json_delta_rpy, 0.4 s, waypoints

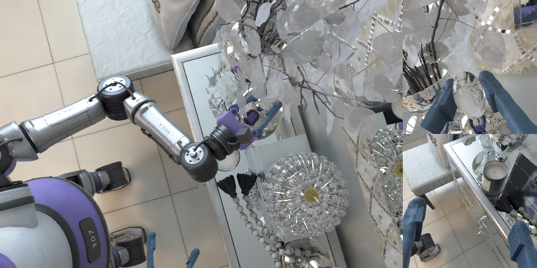R 397 -55 303, 34 67 -65, 76 -61 -23, 100. L 700 213 394, 90 44 -7, 44 -90 0, 24. Camera 516 115 1175, 2 8 -100, 96 -27 0

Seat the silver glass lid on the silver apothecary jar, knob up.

{"right": {"position": {"x": -0.3, "y": -0.1, "z": 0.1}}, "left": {"position": {"x": 5.1, "y": 3.1, "z": -0.6}, "rotation": {"roll": 0.0, "pitch": 0.0, "yaw": -0.1}, "grip": 0.00}}
